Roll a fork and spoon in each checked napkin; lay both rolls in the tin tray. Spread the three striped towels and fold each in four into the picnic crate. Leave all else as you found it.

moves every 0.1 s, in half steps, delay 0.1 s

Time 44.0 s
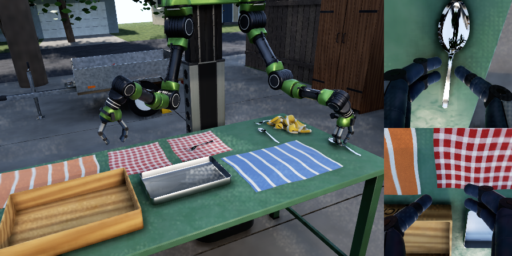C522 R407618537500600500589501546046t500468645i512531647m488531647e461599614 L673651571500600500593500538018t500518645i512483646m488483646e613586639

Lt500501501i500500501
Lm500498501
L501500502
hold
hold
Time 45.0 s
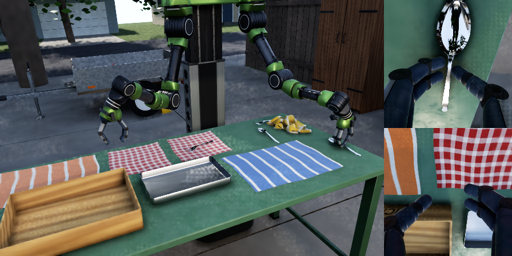C522 R407618537500600500589501546046t500468645i512531647m488531647e461599614 L673653571500600500593500538008t500513646i512488647m488487647e613586639

Li500506500m500506500
Lt500497498i500503498m500502498
Lt500493496i500504497m500504497
hold
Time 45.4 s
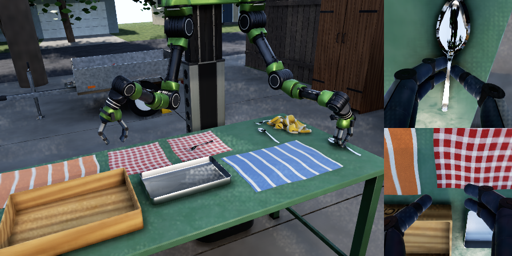C522 R407618537500600500589501546046t500468645i512531647m488531647e461599614 L673653571500600500593500538003t500511646i512492648m488491648e613586639

Li500505498m500505498
Lt500494498
Lt500496499
Lm500504499
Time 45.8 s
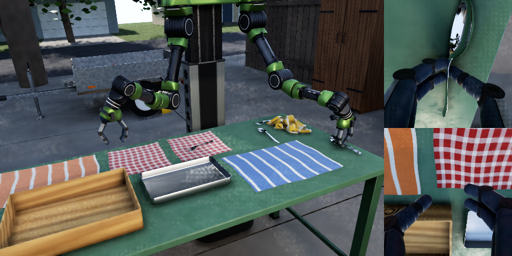C522 R407618537500600500589501546046t500468645i512531647m488531647e461599614 L673653571500600500593500538000t500507644i512493646m488492646e613586639

hold
hold
hold
hold
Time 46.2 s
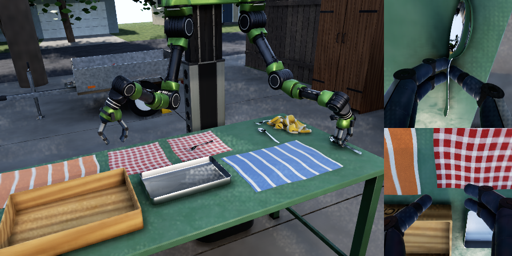C522 R407618537500600500589501546046t500468645i512531647m488531647e461599614 L673653571500600500593500538000t500507644i512493646m488493646e613586639

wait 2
L498492501
L498486501
L499482503
L501482502
L501482504
